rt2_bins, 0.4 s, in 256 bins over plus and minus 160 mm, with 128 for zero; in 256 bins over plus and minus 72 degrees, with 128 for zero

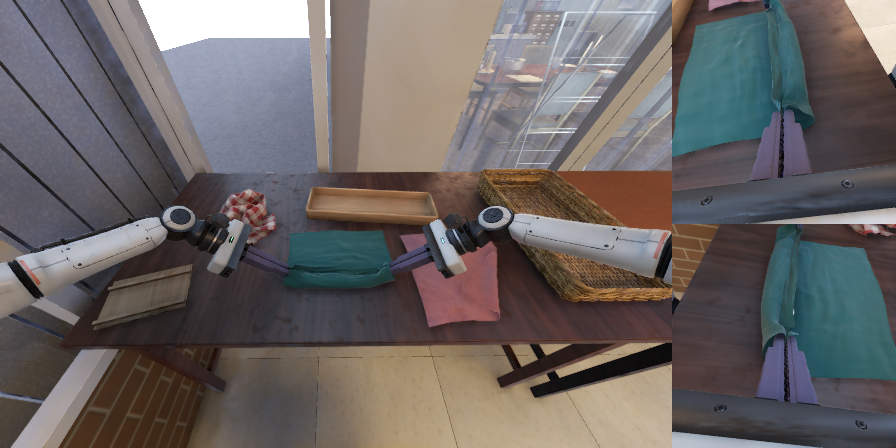R 484 -142 35, 0 76 -65, 100 -1 0, 2. L 486 137 34, -1 -76 -65, -100 1 1, 2. Base. Head 0 45. Camera 152 0 532, 71 0 -70, 0 -100 0

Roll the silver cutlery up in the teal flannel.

0 135 129 128 129 128 128 168 134 126 128 128 128 128 168 128 128 128 128 128
